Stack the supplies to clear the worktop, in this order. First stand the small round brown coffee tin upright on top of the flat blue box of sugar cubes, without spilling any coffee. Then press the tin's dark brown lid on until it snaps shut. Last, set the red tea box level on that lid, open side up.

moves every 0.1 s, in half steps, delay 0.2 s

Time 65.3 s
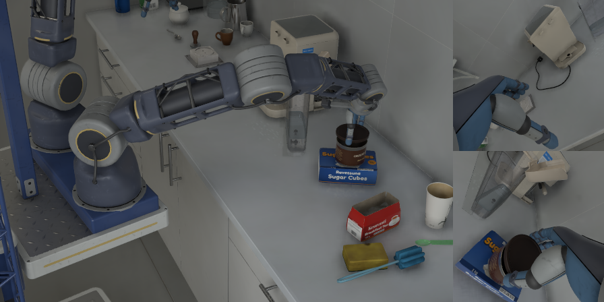C532 R578728638496600500519501598078t515503604i518593602m505595605r489590602e517653567 L456687733500600500416500446081t513510603i518411604m503411605r489410602e409604653

R499498499501500501500
hold
hold
R499514501
R499530501499500499500
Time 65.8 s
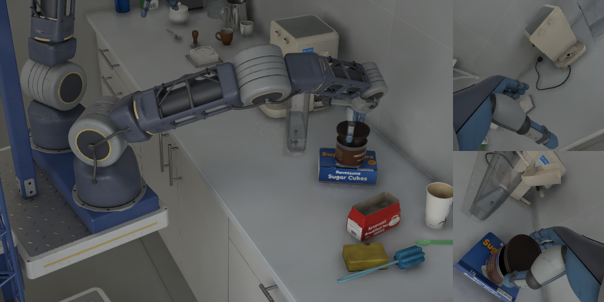C532 R578727638495600501519500598078t515503604i518593602m505595605r489590602e517653567 L456687733500600500416500446081t513510603i518411604m503411605r489410602e409604653

R497530500
R497518500
R499512499
R499510499
hold
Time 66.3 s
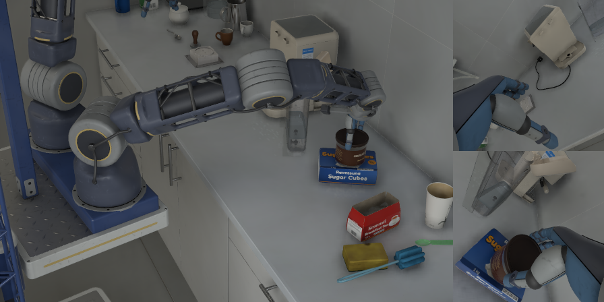C532 R578734638495600500519501598078t515503604i518593602m505595605r489590602e518656567 L456687733500600500416500446081t513510603i518411604m503411605r489410602e409604653

Ri500495502m498501499r501502500
Rm496502499r502502500
Rm496502499r503501501
Ri500495503
Rm501500501r502498501
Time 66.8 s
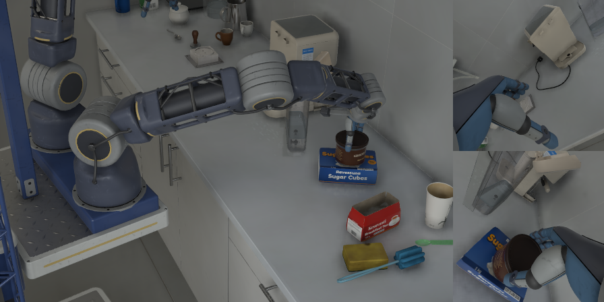C532 R578735638495600500519501598079t515504604i518594602m501597604r490593602e518657567 L456687733500600500416500446081t513510603i518411604m503411605r489410602e409604653

Rm502499501r501496501
hold
hold
Rt499500500i501504498m501505499r500504499
Rt499495500i501508496r499507497
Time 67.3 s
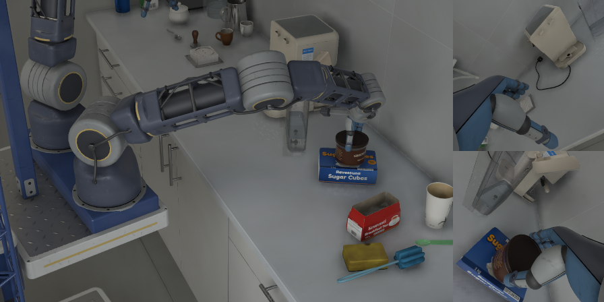C532 R578734638495600501519500598079t515504604i519594602m503596605r491592602e518657567 L456687733500600500416500446081t513510603i518411604m503411605r489410602e409604653

Rt497486498r499510496
Rt497486498i501507496r500504498
Rt498486497i500501500r499499500
Rt499490497i499498501
Rt500497499i499497502
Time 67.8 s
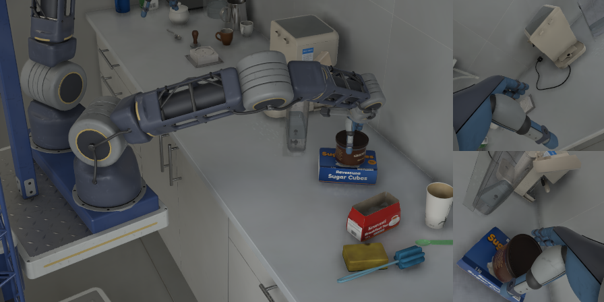C532 R578735638495600500519501598080t512489603i520602598m503601604r490599599e518657567 L456687733500600500416500446081t513510603i518411604m503411605r489410602e409604653

Rt500502501r499499500
Rt500504502
Rt500504501
Rt500503501
hold
R500496500
R499484499
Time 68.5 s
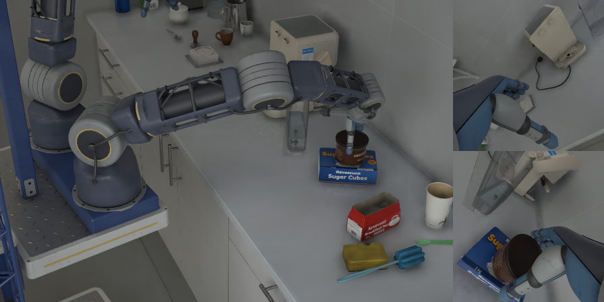C532 R578735638495600500519501598080t512489603i519599600m503601604r489597600e518657567 L456687733500600500416500446081t513510603i518411604m503411605r489410602e409604653

R497472500
R497468500
R497472500
R499480499
hold
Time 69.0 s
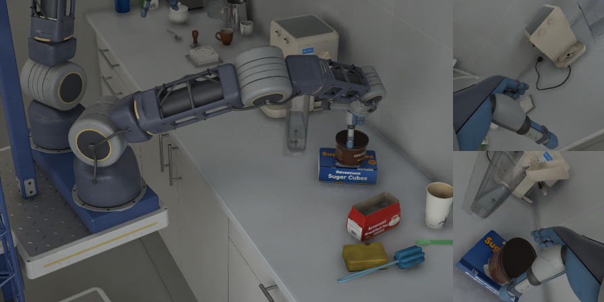C532 R578728638495600500519501598080t512490603i519599600m503601604r489597600e517654567 L456687733500600500416500446081t513510603i518411604m503411605r489410602e409604653

hold
hold
R500500503501500496500t501510501i499480505m500477501r501483503
R503500506503500494500
R503498508503500494500t501508501i499484504m500481501r501487502
R503498508501500493500t500500501i500491501m500488500r500488500
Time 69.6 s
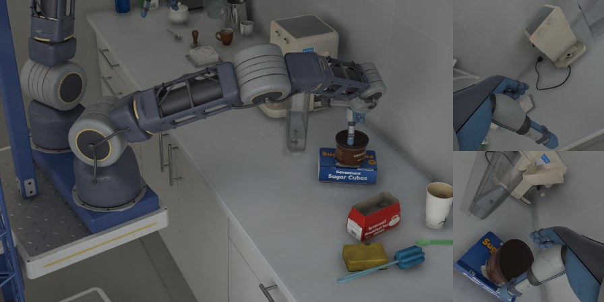C532 R579728639498600502519499598071t513498604i518581605m503581605r490582602e517653567 L456687733500600500416500446081t513510603i518411604m503411605r489410602e409604653

Rt500497500i500486500m500488500r500489500
Rt500499500i500488500m500488500r500489500
Rt500502500i500489500m500493500r500489500
Rt500511500i500495500m500495500r500495500
Rt500511500i500496500m500497500r500495500
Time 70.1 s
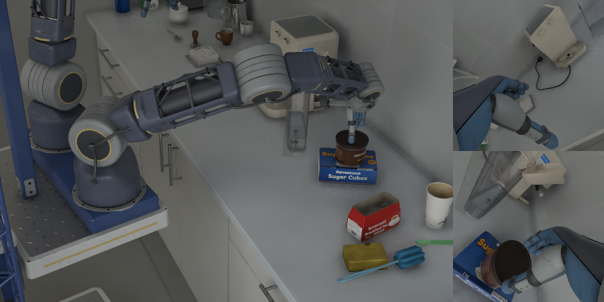C532 R579728640501600502519498598055t513498605i518566605m504566605r490567602e517653567 L456687733500600500416500446081t513510603i518411604m503411605r489410602e409604653

Rt500510500
Rt500510500
Rt500502500i500497500m500498500
Rt501511499i500492499m500496499
Rt500503499i500499500m500499500
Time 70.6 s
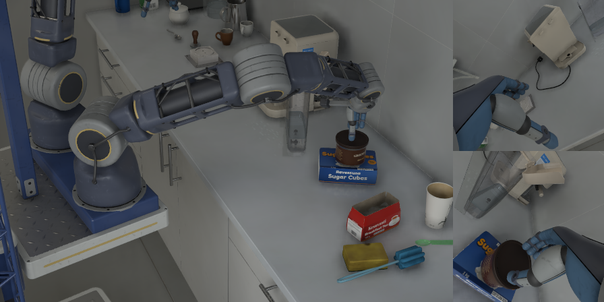C532 R579728640501600502519498598039t512512605i518563605m504563605r490564603e517653567 L456687733500600500416500446081t513510603i518411604m503411605r489410602e409604653

Rt501514498i500495499m500497499
Rt500499500i500505500m500502500
hold
Rt499495501m500503501
R500500500
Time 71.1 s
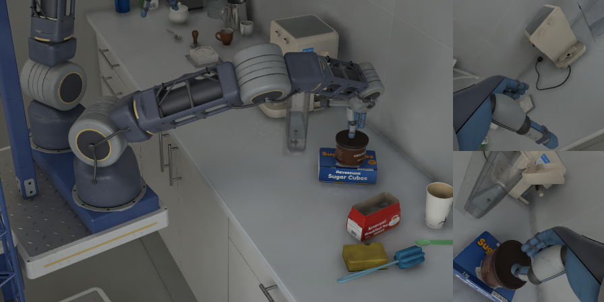C532 R579728640501600502519498598033t513517604i518562605m504562605r490564603e517653567 L456687733500600500416500446081t513510603i518411604m503411605r489410602e409604653

R501506499
R501514499
R501514499
R500512500
R499510499
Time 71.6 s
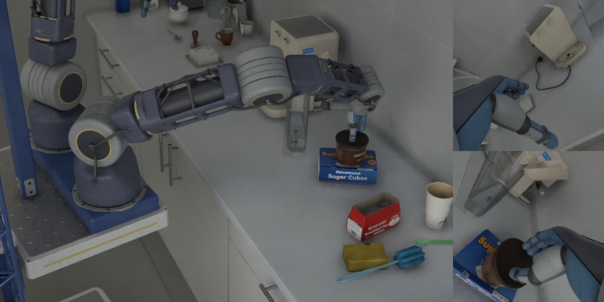C532 R580731640501600502519498598035t512515605i518563605m504564605r490564603e517655567 L456687733500600500416500446081t513510603i518411604m503411605r489410602e409604653

R497512500
R497516500
R496518499
R497522497501500501500
R497524497t500501500
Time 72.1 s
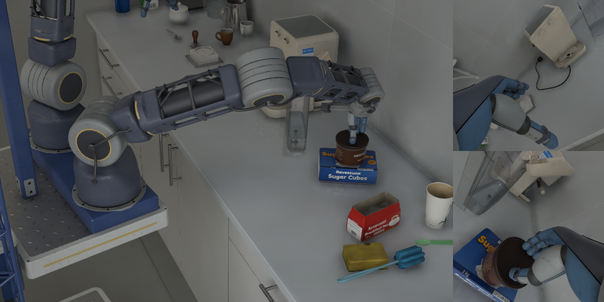C532 R580732640501600502520498598036t512515605i518563605m504563605r490564603e518655568 L455687733500600500416500446081t513510603i518411604m503411605r489410602e409604653

Ri500500501
R496524496
Rt500502500
Ri499500500
Rm499500500
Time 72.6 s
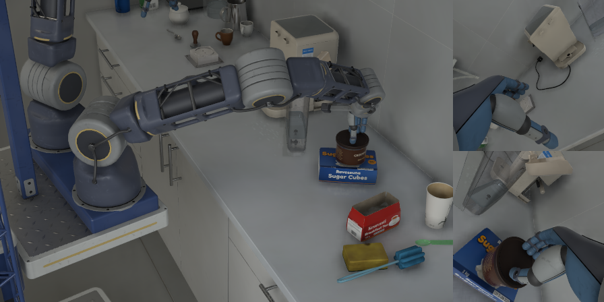C532 R580732640501600502520498598036t513515604i518563605m504564605r490564603e518656568 L455687733500600500416500446081t513510603i518411604m503411605r489410602e409604653

hold
hold
R496516496m500499501
R496508496i500499501
R496500496
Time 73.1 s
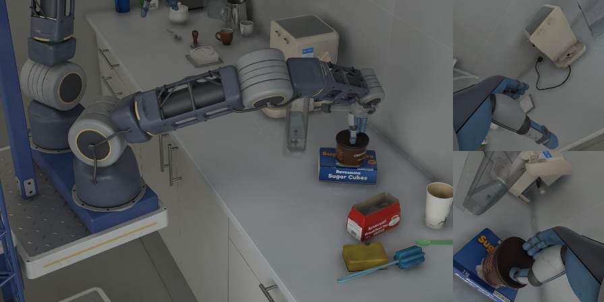C532 R580732640501600502520498598035t512516604i517564605m503564605r490564603e518656568 L455687733500600500416500446081t513510603i518411604m503411605r489410602e409604653

R496492496t500500501i500499500
R497480497
R497470500
R499478499t500499500
R499490499
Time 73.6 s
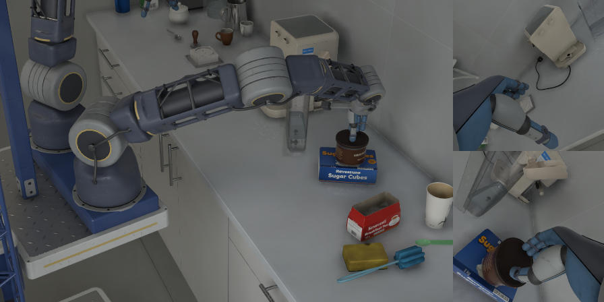C532 R580728640500600502519498598034t512516605i517563606m503563606r490564603e517654567 L456687733500600500416500446081t513510603i518411604m503411605r489410602e409604653

hold
hold
Rt500496500i500507500m500507500r500508500
Rt497482500i500513500m500511501r500513500
Rt497483500i500513500m501513501r500513500
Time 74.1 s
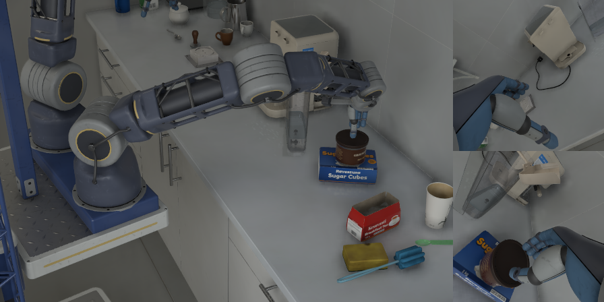C532 R580727640500600502519498598036t512515605i517564606m503564606r490565603e517653567 L456687733500600500416500446081t513510603i518411604m503411605r489410602e409604653

Rt497485499i500512499m500513500r500513499
Rt498487497i500509499m500513499r500510499
Ri501507499m500513499r500508499
Rt499494499m500513498r500506500
Ri500503500m500511498r500504500
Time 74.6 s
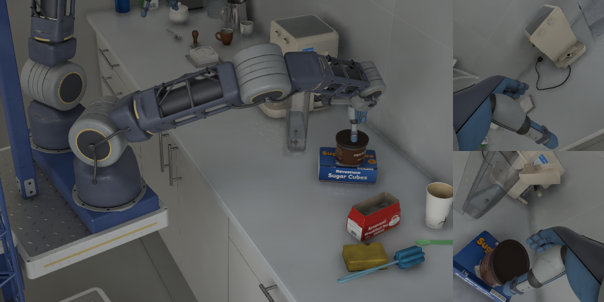C532 R580727640500600502519498598080t509491603i518582605m503586606r490585602e517653567 L456687733500600500416500446081t513510603i518411604m503411605r489410602e409604653

Ri500503500r500504500
Rr500504500
Ri500503499
Ri500504499
R496500499
R492512497499500504500
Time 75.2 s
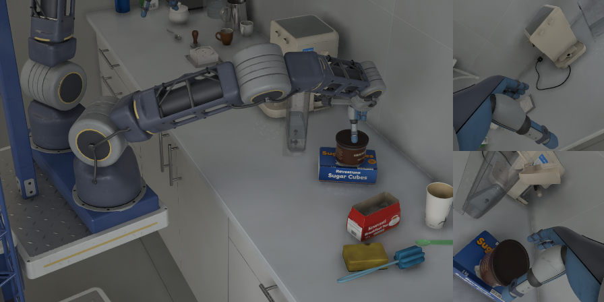C532 R580727640500600502519498598080t508490603i518587604m503595604r490591602e517653567 L456687733500600500416500446081t513510603i518411604m503411605r489410602e409604653

R487524496497500508500i500502500
R492526497497500508500
R496520499i500503499
R497516500i500503499
R497512500
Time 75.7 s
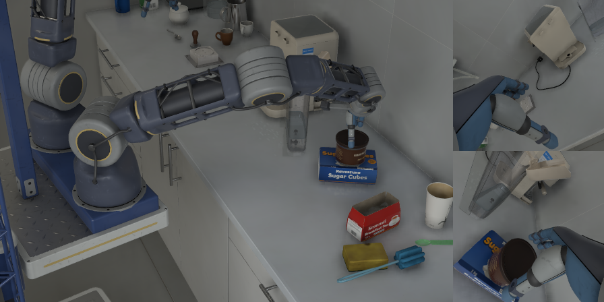C532 R578732639495600501520500598080t508490603i518591603m503595604r490591602e518656568 L456687733500600500416500446081t513510603i518411604m503411605r489410602e409604653

hold
hold
hold
Rt502510501
Rt502512502
Rt502512501
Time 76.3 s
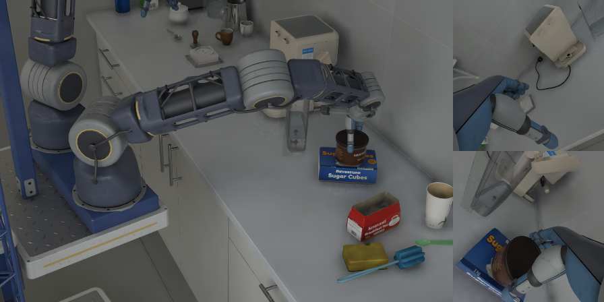C532 R578734639495600501520500598080t509492604i518594602m503595604r490591602e518657568 L456687733500600500416500446081t513510603i518411604m503411605r489410602e409604653

Rt502510500
Rt502508500
Rt504507500
Rt505506500i501498501m500499501r500498500
Rt505506500i501496501r500496501
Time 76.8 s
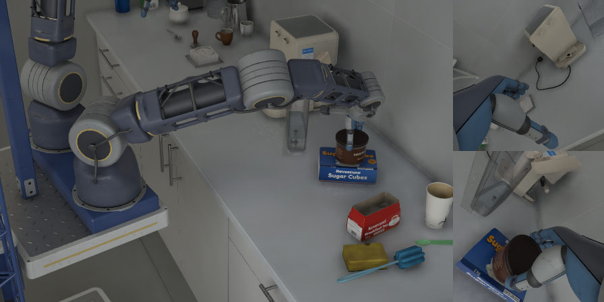C532 R578734639495600501520500598080t512503604i518595602m503596604r489593601e518657568 L456687733500600500416500446081t513510603i518411604m503411605r489410602e409604653

Rt504508500i501495502m501497502r500495501
Rt503509500i500494502
Rt502511500m501497501r500496501
hold
hold
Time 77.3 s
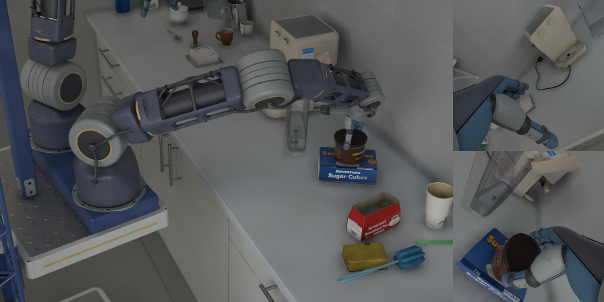C532 R578734639495600501520500598078t519504604i519594602m504595605r489590602e518657568 L456687733500600500416500446081t513510603i518411604m503411605r489410602e409604653

R499498499497500500500
R499496499
R499496501494500500500
R499496501494500500500
hold
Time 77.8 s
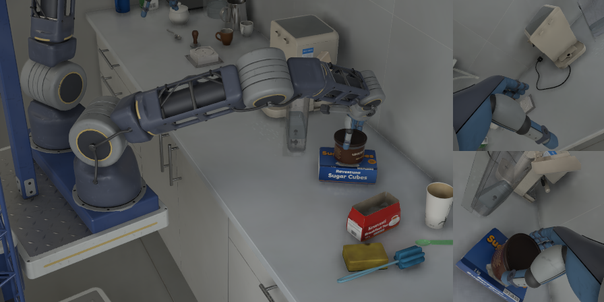C532 R578734640495600497520503598078t519504605i519594602m504595605r489590602e518656569 L456687733500600500416500446081t513510603i518411604m503411605r489410602e409604653

hold
R499498499
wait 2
R499494499501500501500
R499492499504500501500
R499488499507500501500
R499486499508500500500
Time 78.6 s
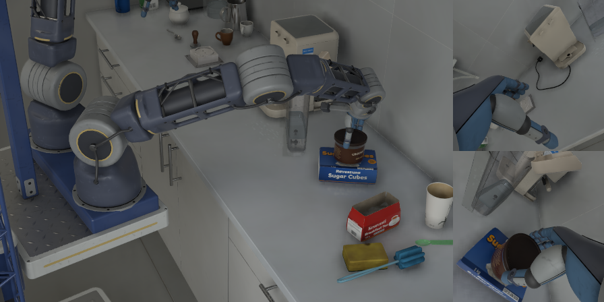C532 R578733640495600497519504598078t520504604i519594602m504595605r489590602e518656570 L456687733500600500416500446081t513510603i518411604m503411605r489410602e409604653

R499478499
R497470500
R499462499
R499460499
R499462499
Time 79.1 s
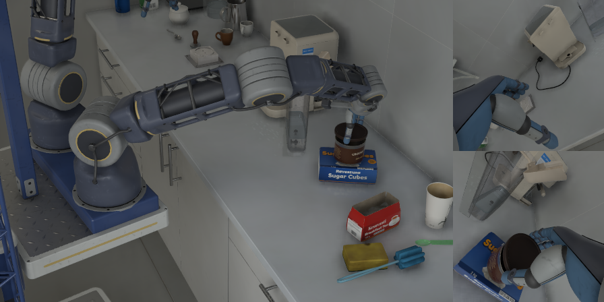C532 R578728640494600502519499598078t520504604i519594602m504595605r489590602e517653568 L456687733500600500416500446081t513510603i518411604m503411605r489410602e409604653

R499468499
R499480499
hold
hold
R500516500
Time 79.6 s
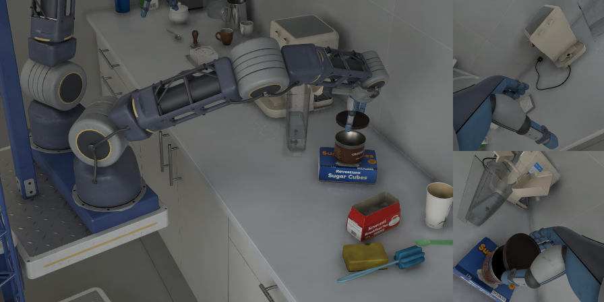C532 R578721639494600502519499598078t520504604i519594602m504595605r489590602e515650568 L456687733500600500416500446081t513510603i518411604m503411605r489410602e409604653

R499536501
R499548501
R499548501500500497500
R497536500
R497522500
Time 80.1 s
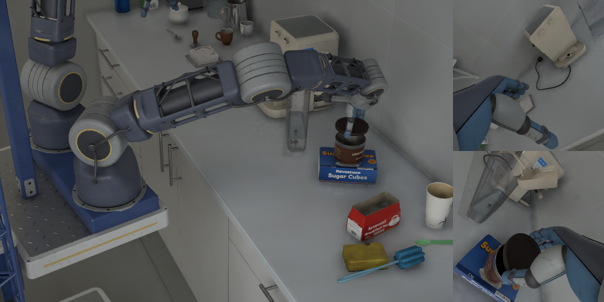C532 R578730640495600502519499598078t520504604i519594602m504595605r489590602e518655568 L456687733500600500416500446081t513510603i518411604m503411605r489410602e409604653

R499514499
R499510499
R499504499
hold
hold
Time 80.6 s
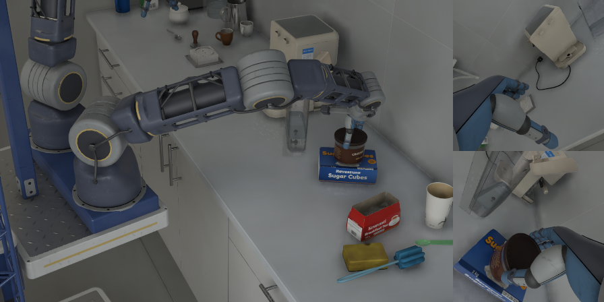C532 R578734640496600502519499598078t520504604i519594602m504595605r489590602e518657568 L455687733500600500416500446081t513510603i518411604m503411605r489410602e409604653

hold
hold
hold
hold
hold
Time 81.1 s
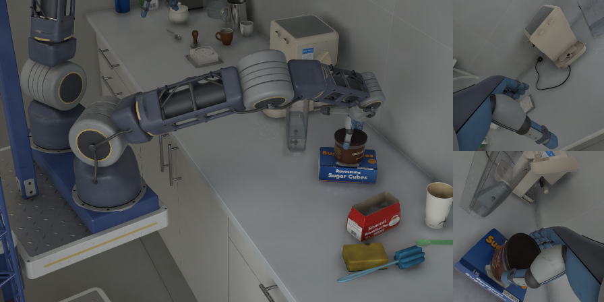C532 R578735640496600502519499598078t520504604i519594602m504595605r489590602e518657568 L456687733500600500416500446081t513510603i518411604m503411605r489410602e409604653

hold
hold
R499496499
R499492499
R499492499503500500500
